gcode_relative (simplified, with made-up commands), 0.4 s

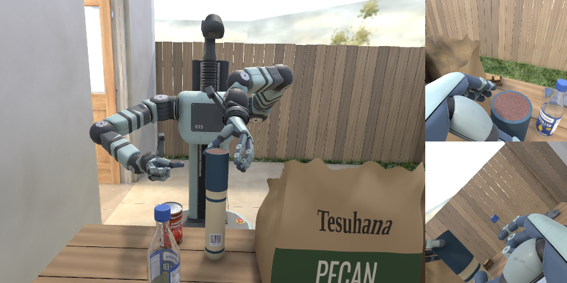R 625 -61 184, 46 88 13, 88 -48 7, 34, tips 13 7 94, 13 72 95, 5 37 62, -8 34 55. L 711 53 243, 51 -55 -66, -73 -69 0, 81, tips 12 11 103, 18 -89 104, 3 -89 105, -11 -90 102. Camera 1269 41 408, -97 -1 -23, -2 100 2

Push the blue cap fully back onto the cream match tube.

T1 G91 G1 X0.0 Y0.0 Z0.0 A0.0 B0.0 C0.0 S57.7
T1 M100 (thumb) 1.1 -13.7 5.9
T1 M100 (index) -0.4 11.0 6.3
T2 G91 G1 X-31.5 Y33.5 Z42.1
